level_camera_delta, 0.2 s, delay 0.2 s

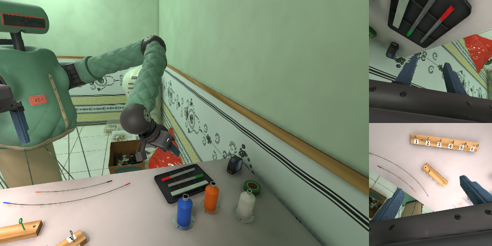R -367 214 307, 0 100 0, -31 0 -95, 110. L -31 370 586, 47 76 44, -78 13 61, 51. Camera 499, 2 40 92, 100 -6 0

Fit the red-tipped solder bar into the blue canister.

R500500500500500500500 L496526486513528502500
